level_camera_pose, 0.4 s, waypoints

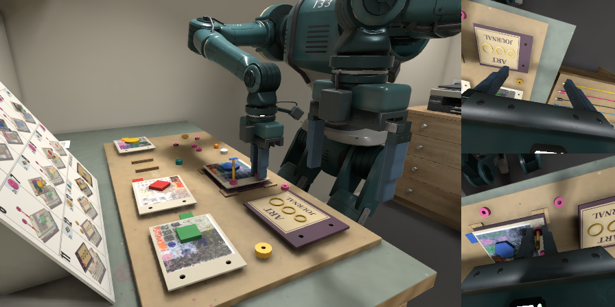R 64 251 606, -1 100 0, 45 0 -89, 17. L 155 151 357, 0 100 0, 45 0 -89, 110. Base. Camera 1097, 0 32 95, 100 1 0
R516563402499600500545500411017 L539538339500600500545500411110 B500500500

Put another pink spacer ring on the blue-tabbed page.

R516565402499600500545500411011
